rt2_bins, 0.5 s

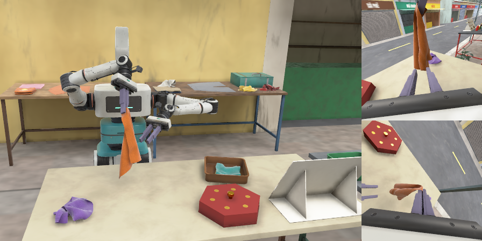R 571 -26 1194, 66 -6 -75, 49 -71 50, 2. L 486 80 1017, 72 -59 -36, -63 -78 0, 31. Base. Camera 2008 -117 1606, -93 23 -30, 23 97 4

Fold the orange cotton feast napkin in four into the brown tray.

0 134 133 129 155 134 89 255 129 127 122 127 127 137 193 128 128 128
